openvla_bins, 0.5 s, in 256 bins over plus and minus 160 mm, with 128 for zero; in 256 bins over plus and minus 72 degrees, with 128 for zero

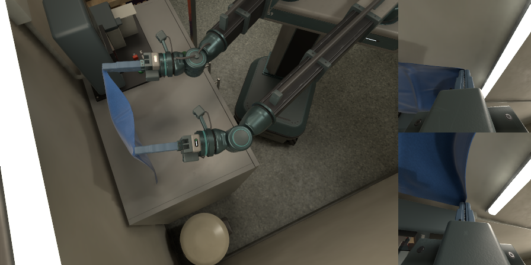R -246 -175 646, -98 11 -18, 17 -13 -98, 2. L -138 42 561, -98 10 -18, 17 -13 -98, 2. Camera 826, -2 -35 -94

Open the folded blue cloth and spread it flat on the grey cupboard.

113 133 126 128 128 128 2 113 134 125 128 128 128 0
